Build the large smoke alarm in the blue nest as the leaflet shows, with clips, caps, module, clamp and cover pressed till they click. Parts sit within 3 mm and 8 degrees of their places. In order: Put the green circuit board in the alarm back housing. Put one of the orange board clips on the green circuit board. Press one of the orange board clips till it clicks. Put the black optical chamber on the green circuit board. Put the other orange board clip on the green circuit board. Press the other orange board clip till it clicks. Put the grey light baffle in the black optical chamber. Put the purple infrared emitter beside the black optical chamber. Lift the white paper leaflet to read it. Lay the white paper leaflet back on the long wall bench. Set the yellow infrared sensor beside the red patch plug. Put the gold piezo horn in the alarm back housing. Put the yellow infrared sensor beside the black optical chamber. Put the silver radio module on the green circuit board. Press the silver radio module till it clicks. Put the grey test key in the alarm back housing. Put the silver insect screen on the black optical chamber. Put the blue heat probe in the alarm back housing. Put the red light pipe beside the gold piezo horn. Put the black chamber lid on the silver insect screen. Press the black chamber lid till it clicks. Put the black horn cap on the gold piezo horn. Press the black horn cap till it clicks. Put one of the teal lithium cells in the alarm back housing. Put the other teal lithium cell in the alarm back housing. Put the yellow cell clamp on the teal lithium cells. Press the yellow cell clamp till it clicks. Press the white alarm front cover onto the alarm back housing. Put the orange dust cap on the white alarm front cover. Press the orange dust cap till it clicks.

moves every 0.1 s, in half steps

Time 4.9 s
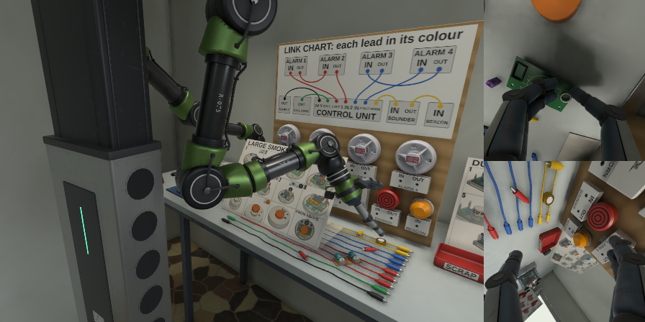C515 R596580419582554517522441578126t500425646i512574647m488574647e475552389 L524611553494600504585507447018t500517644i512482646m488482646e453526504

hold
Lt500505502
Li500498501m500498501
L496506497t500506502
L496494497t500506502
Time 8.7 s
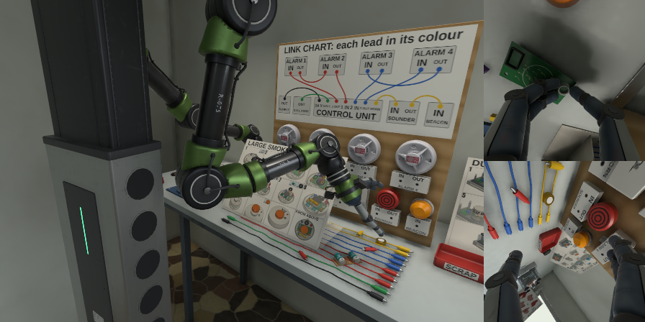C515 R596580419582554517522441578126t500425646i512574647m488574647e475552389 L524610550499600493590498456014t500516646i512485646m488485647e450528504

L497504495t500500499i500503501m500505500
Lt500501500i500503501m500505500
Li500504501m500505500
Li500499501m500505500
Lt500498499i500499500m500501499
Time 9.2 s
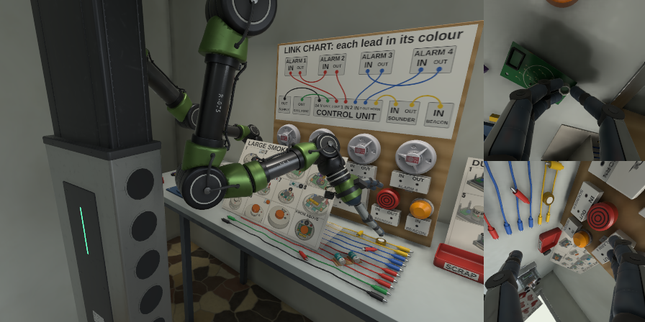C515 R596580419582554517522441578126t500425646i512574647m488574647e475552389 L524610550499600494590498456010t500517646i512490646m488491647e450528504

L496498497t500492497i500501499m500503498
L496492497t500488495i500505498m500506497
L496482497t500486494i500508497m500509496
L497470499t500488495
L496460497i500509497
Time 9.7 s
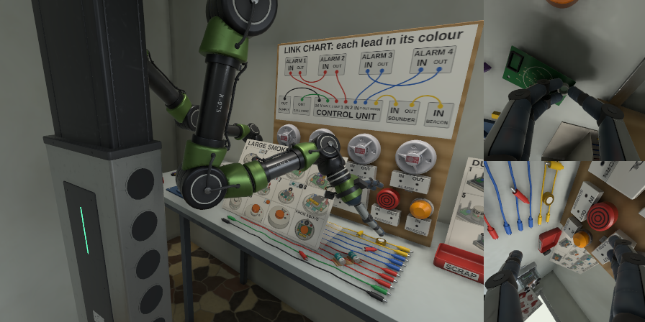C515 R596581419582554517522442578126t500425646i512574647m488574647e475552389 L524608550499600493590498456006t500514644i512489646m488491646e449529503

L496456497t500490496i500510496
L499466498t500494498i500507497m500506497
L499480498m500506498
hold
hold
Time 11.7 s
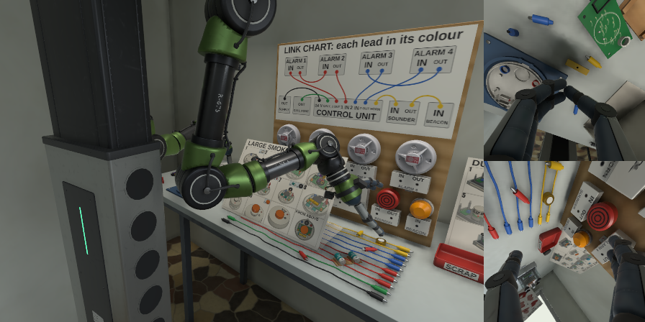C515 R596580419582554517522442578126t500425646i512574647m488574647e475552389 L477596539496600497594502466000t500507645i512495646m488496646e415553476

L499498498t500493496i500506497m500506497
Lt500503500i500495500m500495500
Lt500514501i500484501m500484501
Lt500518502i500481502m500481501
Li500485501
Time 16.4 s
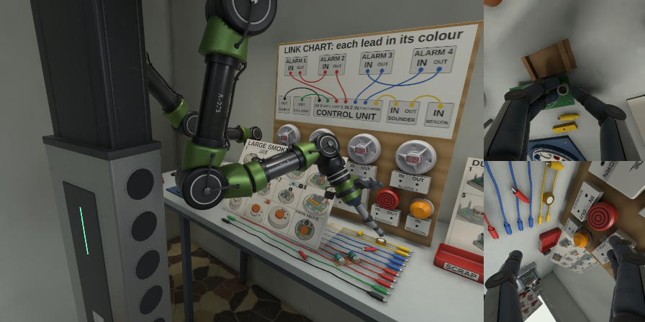C515 R596581419582554517522441578126t500425646i512574647m488574647e475552389 L509613547490597521518522404015t500517645i512485647m488485647e448534497

Lt500496500i500505500m500505500
Lt500496500i500505500m500505500
Lt500496501i500505500m500505500
Lt500501500i500501499m500501499
Lt500496498i500504498m500504498
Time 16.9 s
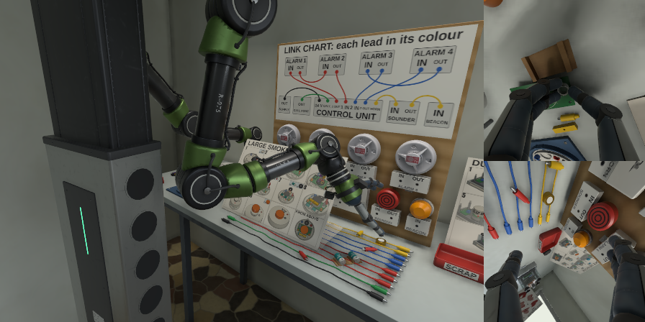C515 R596580419582554517522441578126t500425646i512574647m488574647e475552389 L509613547490597521518523404009t500514645i512488647m488488647e448534497

Lt500491495i500507496m500508496
Lt500488495i500509496m500510496
hold
L497496499
L497490499t500490496
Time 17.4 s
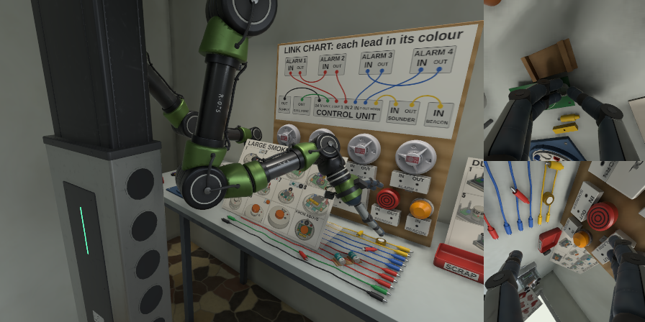C515 R596581419582554517522441578126t500425646i512574647m488574647e475552389 L508613547490597521518523404006t500512644i512489646m488489646e448534497

L497480499
L499470498
L499460498
L499456498
L497466499
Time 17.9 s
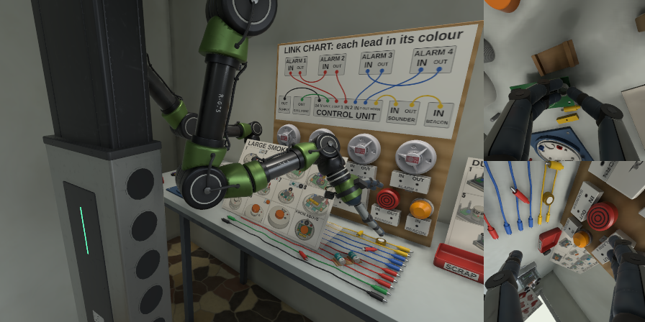C515 R596580419582554517522441578126t500425646i512574647m488574647e475552389 L509606547490597522518523404006t500512644i512489646m488489646e447535495

hold
L497494499
hold
hold
R492468498493496499500t500508500i500492500m500492500 L494468497
R485438497482492501500t500512500i500488500m500488500 L482440496501500497500
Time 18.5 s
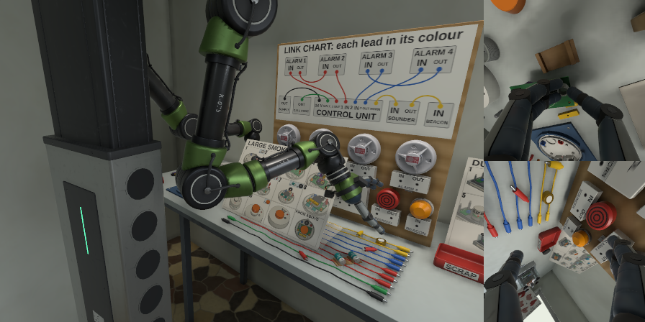C515 R595578419582555517521443580123t500429646i512569647m488569647e475552389 L508602547490597521518523404006t500512644i512489646m488489646e446536495

R470422496462484502500t500511500i500489500m500489500 L450436489509494488500
R454420496444478506500t500510499i500490499m500490499 L421458482515490482500
R437412494431472515500t500511500i500489500m500489500 L426506481507494492500
R420402496424466524500t500511500i500489500m500489500 L452542488495502507500
R400422509429458525500t500512500i500488500m500488500 L482546496491506512500
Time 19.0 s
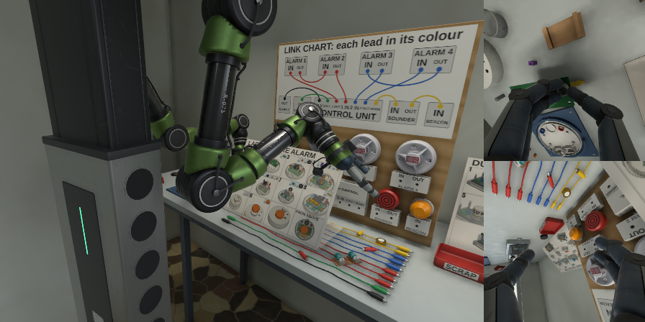C515 R582559417574567505506486599089t500446646i512552647m488552647e478553385 L496600544494597524521525406006t500512644i512489646m488489646e434545487

R382460526441450521500t500511500i500489500m500489500 L496528500
R372512536458446512500t500511500i500489500m500489500
R366550539478446505500t500511500i500488500m500488500
R368578534499450507500t500512500i500488500m500488500
R373592527514456517500t500512500i500488500m500488500
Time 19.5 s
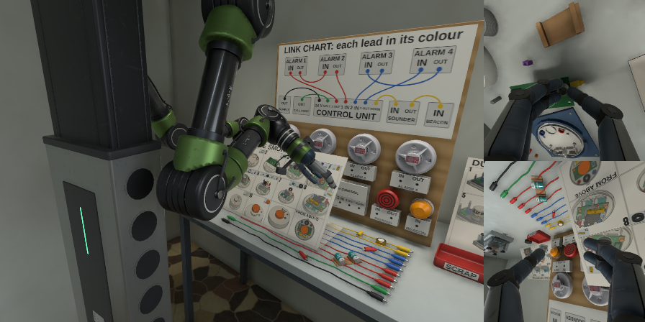C515 R555565426565574516468507594055t500463646i512535647m488535647e477545360 L496602544492597523520524405006t500512644i512489646m488489646e435544488

R379600508525468532500t500512500i500488500m500488500
R382598489526482547500t500513500i500488500m500488500
R392586466517502559500t500505499i500496499m500496499
R402572451505518563500t500517494i500487496m500487496
R424560448496520555500t500502499i500498499m500498499
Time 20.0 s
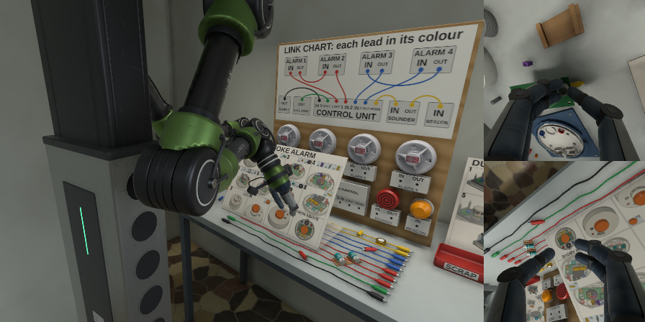C515 R531584421534590528466484593023t500481643i512521645m488521645e475533341 L496602544492597523520524405006t500512644i512489646m488489646e435544488

R444552456494516542500t500515495i500489497m500489497
R467534470496510525500t500496503i500501502m500501502
Rt500506499i500495500m500495500
R494506494t500515494i500487496m500487496
Rt500496502i500502501m500502501
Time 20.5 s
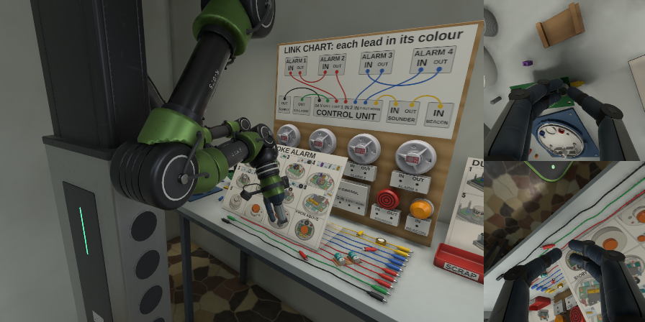C515 R526590416522595524474482595002t500492641i512511644m488511644e466532344 L496602544492597523520524405006t500512644i512489646m488489646e435544488

Rt500491503
hold
hold
R496498497
hold
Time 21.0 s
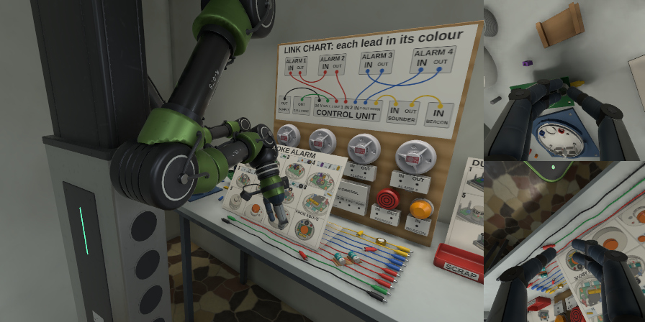C515 R525590416522595524474482595023t500479645i512519646m488519646e465532344 L496602544492597523520524405006t500512644i512489646m488489646e435544488

hold
hold
R499498498
R499488498e496490505 L497488499e501488502
R499472498e496474505 L497472499e501472502
R497454499e496458502 L499452498e501456502
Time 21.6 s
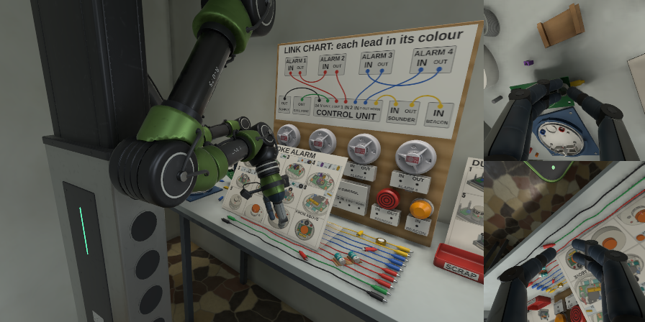C515 R525588415522595524474482595023t500479645i512520646m488520646e465530344 L496600545492597523519524405006t500512644i512489646m488489646e435542488

R497444499e498450501 L499442498e500450500
R497442499e498450501 L499442498e501448502
R499450498500500500500e499450503 L499450498e501448502
R499468498e499462503 L497468499e501460502
hold
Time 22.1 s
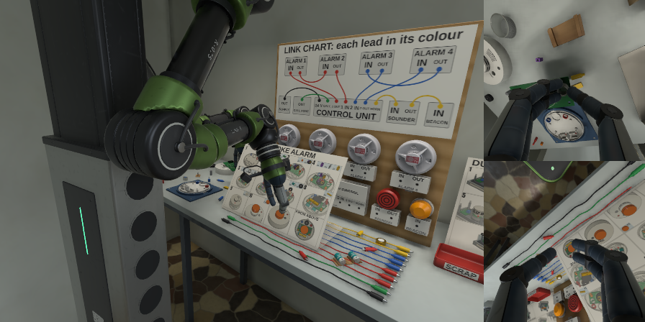C515 R525577415522595524475482595023t500479645i512520646m488520646e465520344 L496589544492597523520524405006t500512644i512489646m488489646e435531488

R497496499 L497496499
hold
hold
hold
B501501504
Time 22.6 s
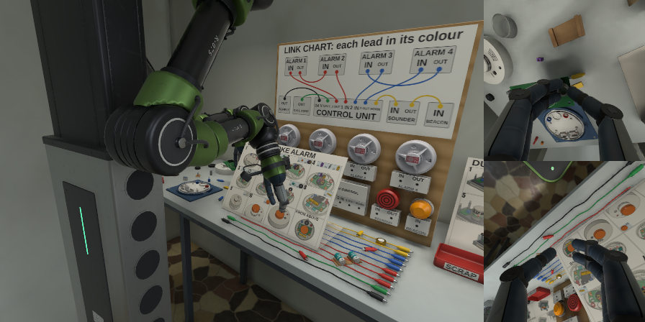C515 R525577416522595524474482595023t500479645i512520646m488520646e465519344 L496589545492597523520524405006t500512644i512489646m488489646e435531488

B504503515
B508506530
B511510543
B514513555
B517515564
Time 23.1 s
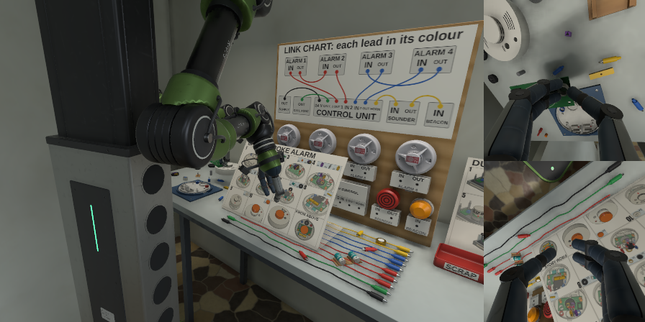C515 R522577435518595527461482590023t500479645i512520646m488520646e472519354 L474589559489597521534524409006t500512644i512489646m488489646e424531493

Li500507498m500510496 B519516570
B519516573
B518516573
B517516569
B515514561
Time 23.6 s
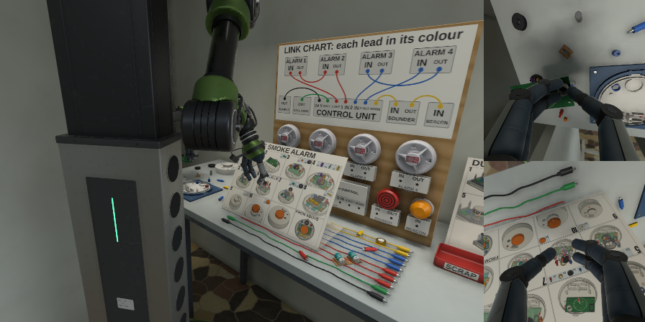C515 R510577469510595531438482577023t500479645i512520646m488520646e483519378 L431589576484597517556524421006t500512644i512489646m488489646e400531499

B513511551
B510509539
B507506525
B503502511
hold
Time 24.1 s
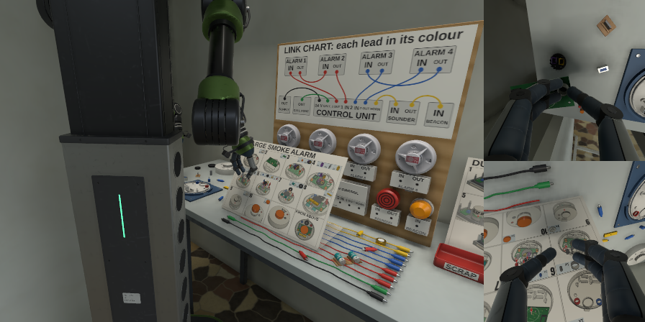C515 R502577482507595531431482570023t500479645i512520646m488520646e486519390 L413589579482597516564524427006t500512644i512489646m488489646e388531500

L504496496500500502500
L502498498
hold
hold
hold
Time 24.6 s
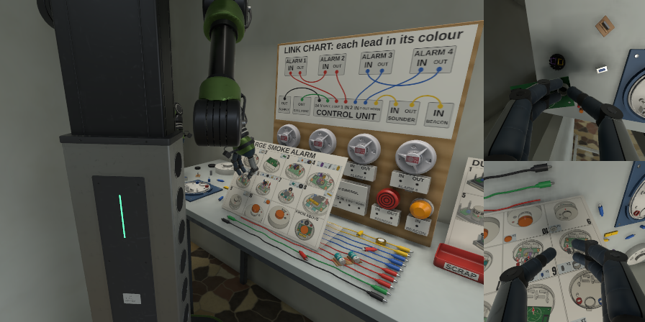C515 R503577481507595532431482570023t500479645i512520646m488520646e486519390 L413589579481597516564524427006t500512644i512489646m488489646e389530500

hold
hold
hold
hold
hold
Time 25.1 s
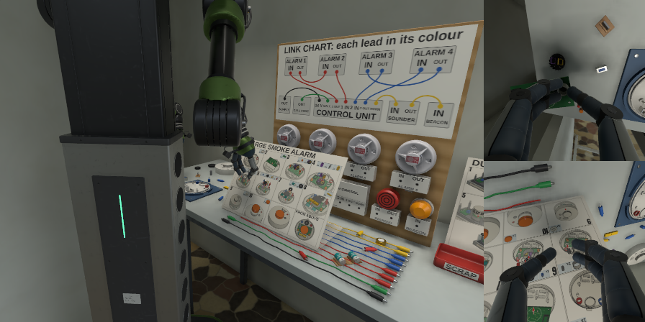C515 R503577481507595532431482570023t500479645i512520646m488520646e486519390 L413589579481597516564524427006t500512644i512489646m488489646e389531500

L508480488508498496500
L520466472512496492500
L541474445510500490500
L559496423502506492500
L578516403492512494500
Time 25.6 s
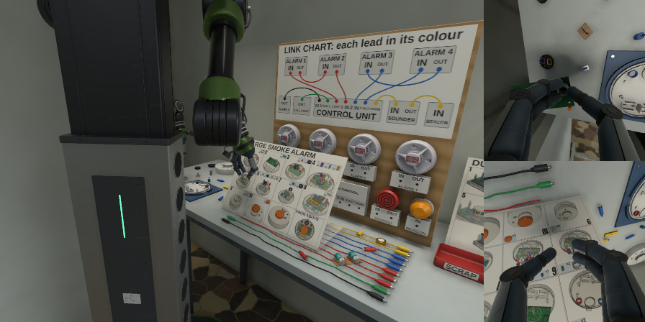C515 R503577481507595532431482570023t500479645i512520646m488520646e486519389 L421586569486597520565524428006t500512644i512489646m488489646e388535491

L590528393486516496500
L596534385482520496500
L596534383482520498500
L594534385484520496500
L588534389488516494500
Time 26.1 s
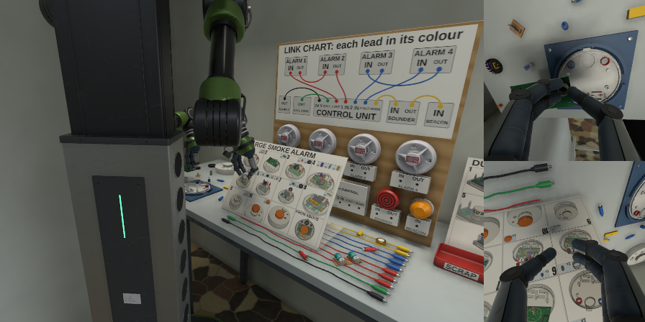C515 R503577481507595532431482570023t500479645i512520646m488520646e486519390 L443593545491599510554514417006t500512644i512489646m488489646e391537482

L576540405490512494500
L559546425494508494500
L537552455496506496500
L516552476
L504536492
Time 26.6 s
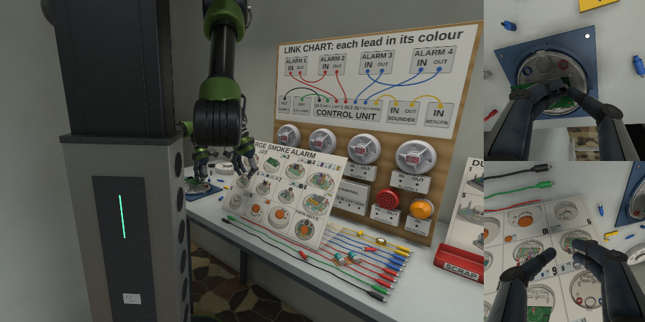C515 R503577481507595532431482570023t500479645i512520646m488520646e486519390 L453604532494600507550509414006t500512644i512489646m488489646e393538477

L500518498
hold
hold
hold
L502502492500500498500
L504506486500502496500t500491496i500508496
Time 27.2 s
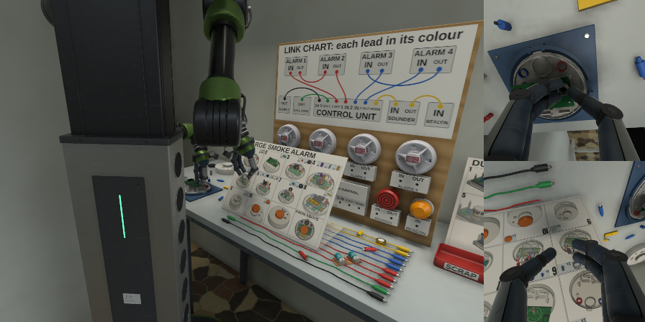C515 R503577481507595532431482570023t500479645i512520646m488520646e486519390 L454605532495600507550509414006t500512644i512489646m488489646e393538477

hold
hold
hold
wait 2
L500500500500500502500
hold
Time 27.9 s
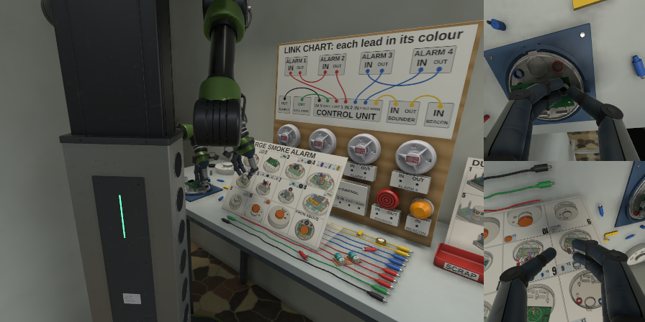C515 R503577481507595532431482570023t500479645i512520646m488520646e486519390 L454606531496600507549508413006t500513644i512490646m488489646e393538477

L500502502
L498504500
L496502500
L496502496
hold
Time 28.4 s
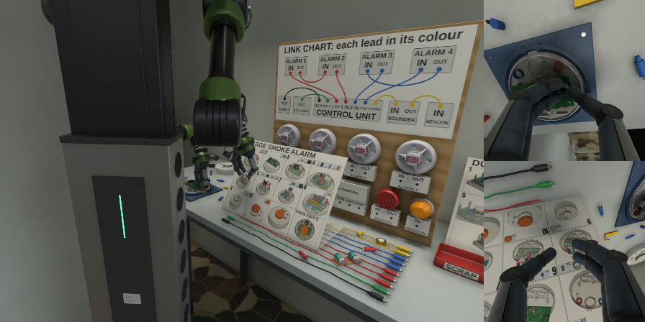C515 R503577481507595532431482570023t500479645i512520646m488520646e486519390 L454607531495600507549508413006t500513644i512490646m488489646e393538477

L500500496
L502500498
L502502500
L500502502
L498506502
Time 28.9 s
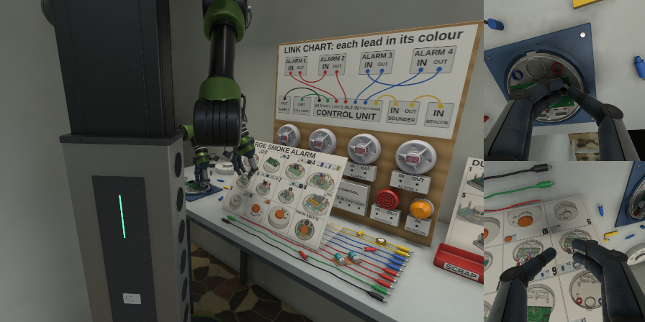C515 R503577481507595532431482570023t500479645i512520646m488520646e486519390 L454607531495600507549508413006t500513644i512490646m488489646e393538477

L498510500
hold
hold
L498500498
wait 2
Lt500495498i500504499m500505498
Lt500501500i500501500m500501500
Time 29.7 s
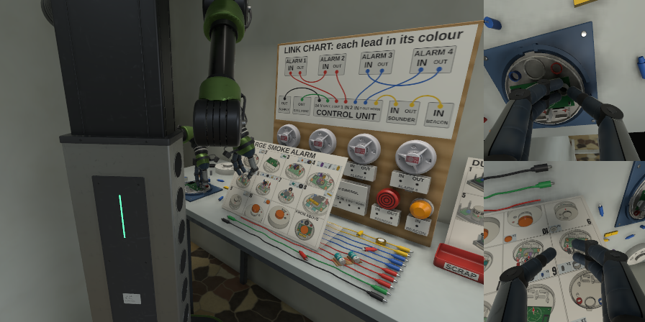C515 R503577481507595532431482570023t500479645i512520646m488520646e486519390 L454609531495600507549509413007t500513644i512489646m488489646e393538477

Lt500501500i500498500m500498500
Lt500502500i500497500m500497500
hold
hold
L498494498
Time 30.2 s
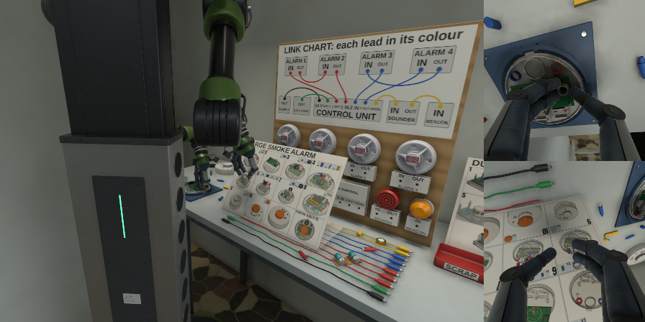C515 R503577481507595532431482570023t500479645i512520646m488520646e486519390 L454609531495600507549509413012t500515644i512486646m488486646e393538477

L498486498t500499500
L498468498
L500448500t500501500i500498500m500498500
L500448500t500502501
L500466500t500503501i500498500
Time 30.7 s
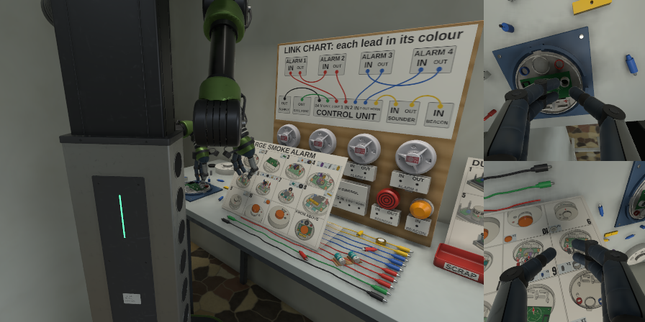C515 R503577481507595532431482570023t500479645i512520646m488520646e486519390 L454601531495600507549509413014t500516645i512485646m488484646e393538476

L498486498i500498500
Lm500499500
hold
hold
L482478508502508498500t500504500i500497500m500497500
L462462519504518496500
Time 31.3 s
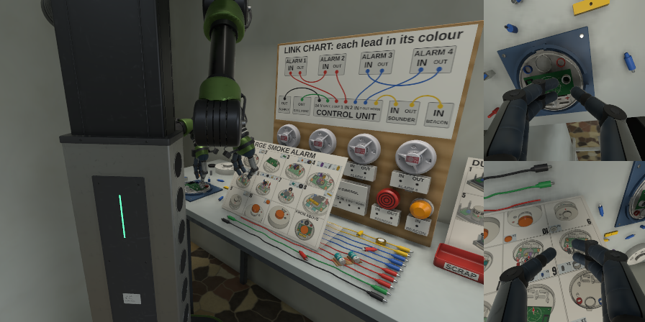C515 R503577481507595532431482570023t500479645i512520646m488520646e486519390 L453598532496600508547509412020t500519645i512482646m488482646e392539476

L429462535518526488500
L401480546532534483500
L379496554546546483500
L369502560554558491500
L371504560552570507500
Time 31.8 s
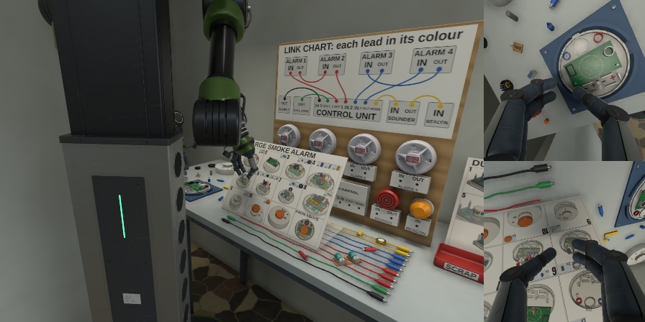C515 R503577481507595532431482570023t500479645i512520646m488520646e486519390 L430594543513593534518532407024t500521645i512480646m488480646e381541466

L377504560544576521500
L385504558533580533500
L389506558523582538500
L391506558509582544500
L389504562497582546500
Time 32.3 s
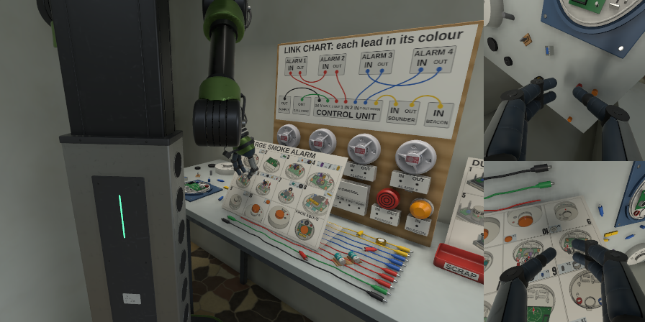C515 R503577481507595532431482570023t500479645i512520646m488520646e486519390 L405595556517589542454545424024t500521645i512480646m488480646e378542463

L383502566483578548500
L379504570469574546500
L381510570457560537500
L389520566450546529500
L413538553458532519500
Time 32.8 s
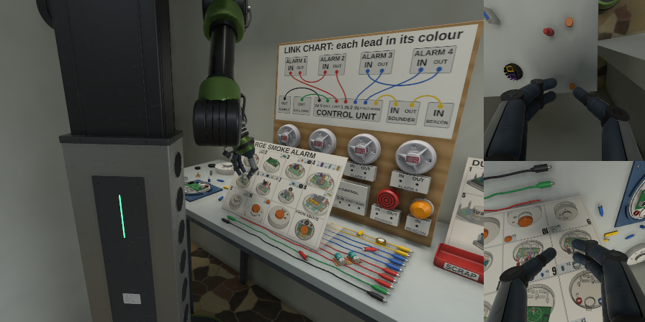C515 R503577481507595532431482570023t500479645i512520646m488520646e486519390 L379599570506599510415510449024t500521645i512480646m488480646e380538485

L441552535472520512500
L470544516
L490522504496504504500
hold
hold
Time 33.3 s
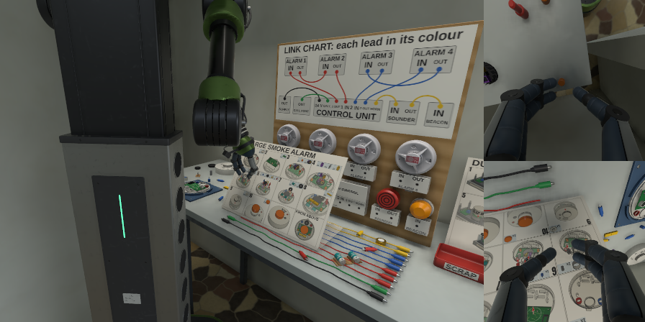C515 R503577481507595532431482570023t500479645i512520646m488520646e486519389 L374605573502600501411502454024t500521645i512480646m488480646e380533496

hold
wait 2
L500500500
L500500500
hold
hold
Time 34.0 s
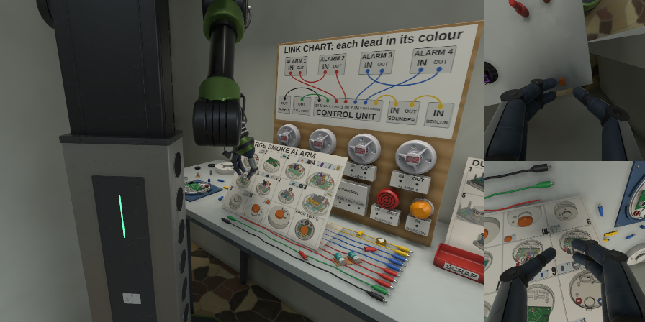C515 R503577481507595532431482570023t500479645i512520646m488520646e486519390 L374606573502600501411502454024t500521645i512480646m488480646e380533496

L500510500t500497500i500503500m500504500
L502522500t500496500i500504500
L502532502500500498500
L502534500t500496499i500503499m500503499
L500532500t500499500i500501500m500501500
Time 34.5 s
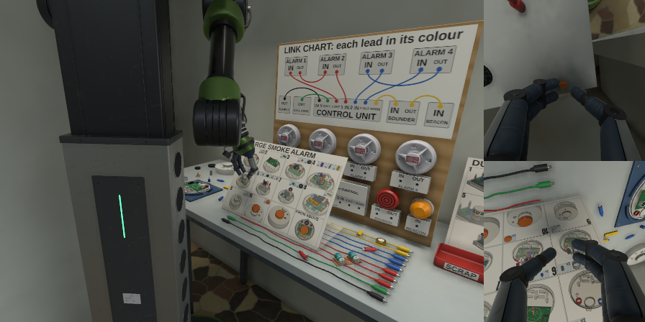C515 R503577481507595532431482570023t500479645i512520646m488520646e486519390 L374611574503600501411503454016t500517645i512484646m488484646e380532498

L500526498t500494498i500504499m500505499
Lt500488495i500509497m500510497
L500506498t500498500i500501500m500502500
Lt500505502i500497501m500496501
Lt500508503i500494502m500493502
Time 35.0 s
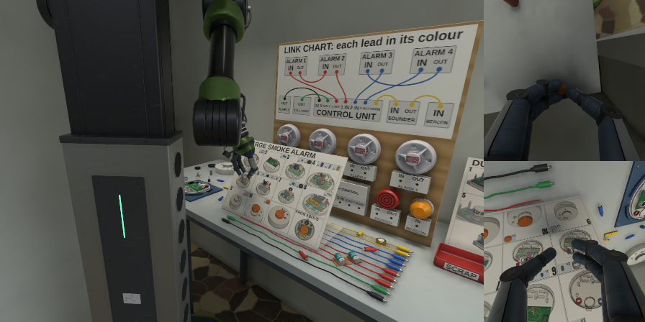C515 R503577481507595532431482570023t500479645i512520646m488520646e486519390 L374614574503600501411503454007t500512644i512487645m488489645e380532499

Lt500506503i500496502
Lt500500502i500502501m500503501
Lt500498501i500504500
Lt500496501i500506500m500505500
L500504498t500495500i500506500m500506500
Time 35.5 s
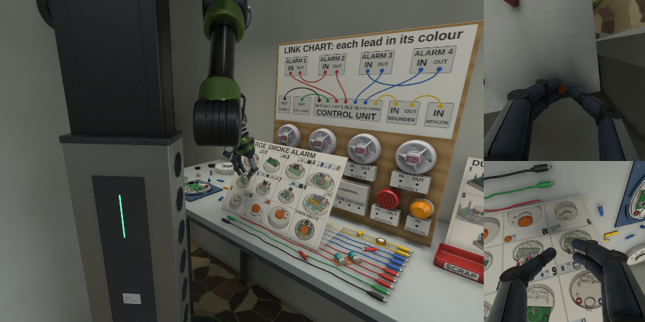C515 R503577481507595532431482570023t500479645i512520646m488520646e486519390 L374614574503600501411503454008t500513645i512487647m488488647e380532499

Lt500495500i500505500m500506500
Lt500494500i500506500m500506500
Lt500498499i500502499m500502499
Lt500497499
hold
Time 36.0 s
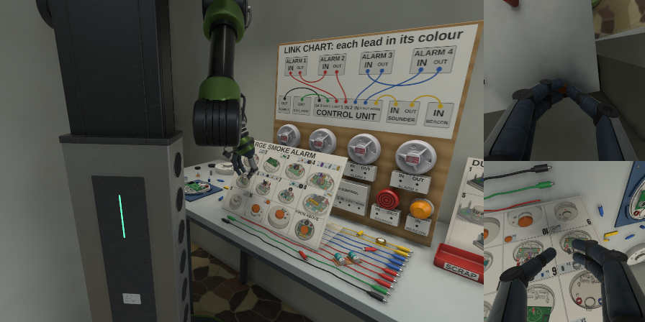C515 R503577481507595532431482570023t500479645i512520646m488520646e486519390 L374614574502600501411503454003t500511646i512491647m488491647e380532499

L500500498t500497499
L500494498
L500484498
L500470498
L500460498
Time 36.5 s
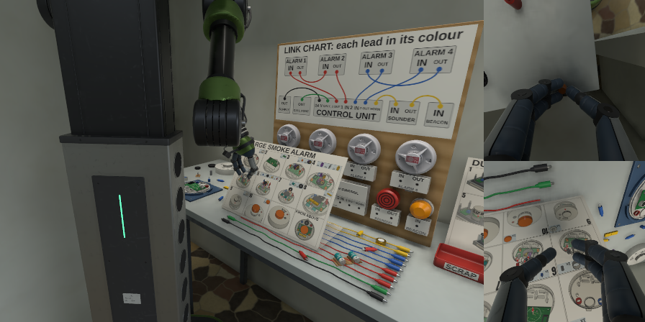C515 R503577481507595532431482570023t500479645i512520646m488520646e486519390 L374611574503600501411503454003t500511646i512490647m488491647e380532498

L500456498
L500468498
L500482498
hold
hold
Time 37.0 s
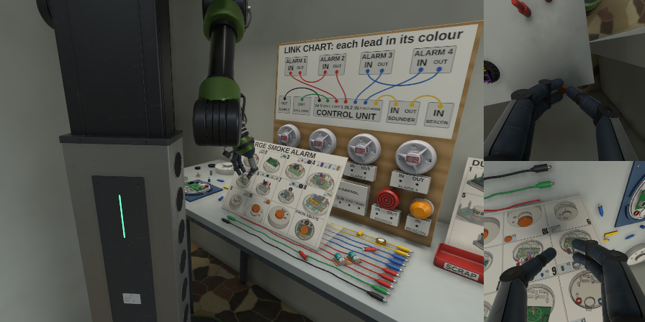C515 R503577481507595532431482570023t500479645i512520646m488520646e486519390 L374605574503600501411503454003t500511646i512490647m488491647e380533497

hold
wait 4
L512478490500508500500
L528458480502518500500
L559456463502536500500
L585470447502552500500
